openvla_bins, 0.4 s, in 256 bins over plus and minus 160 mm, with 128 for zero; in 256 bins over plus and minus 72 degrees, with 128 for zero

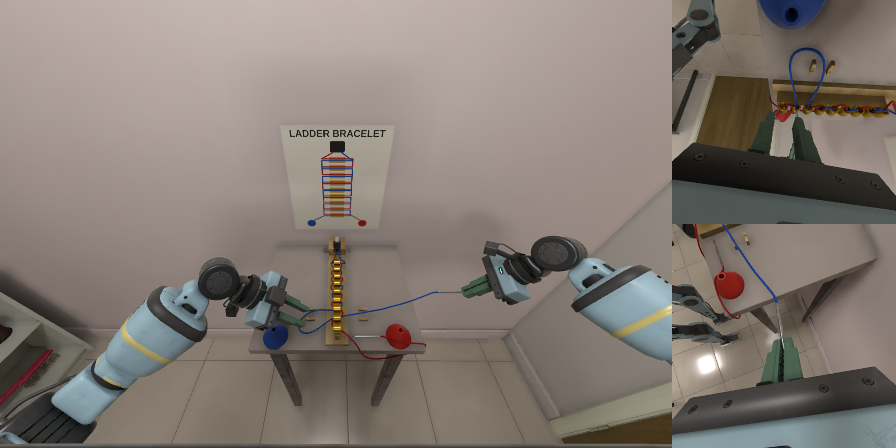R 347 177 587, -46 57 68, 17 -70 70, 3. L -83 218 533, 70 55 45, 13 -73 68, 25. Base. Head 0 40. Camera 620, 0 -77 -64

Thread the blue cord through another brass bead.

212 105 128 131 142 123 1 128 128 128 128 128 128 59 128 128 128 128 128
